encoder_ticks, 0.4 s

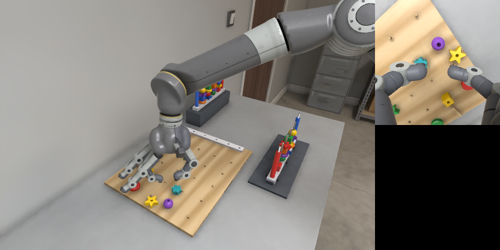R joints 10 61 28 64 -37 71 -51, 756 104 96, -2 17 -99, 71 69 10, 30, tips 0 -28 158, 30 123 159, 0 25 160, -30 125 157. Torso joints 779. Base. Camera 469 536 595, 40 -76 -52, -88 -47 1
2160,2739,2370,2772,1630,2858,1472,30,0,-28,158,30,123,159,0,25,160,-30,125,157,779,0,0,2048

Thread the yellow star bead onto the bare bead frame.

2101,2822,2372,2635,1569,2936,1278,29,0,-28,158,30,126,156,0,26,160,-30,125,157,779,0,0,2048
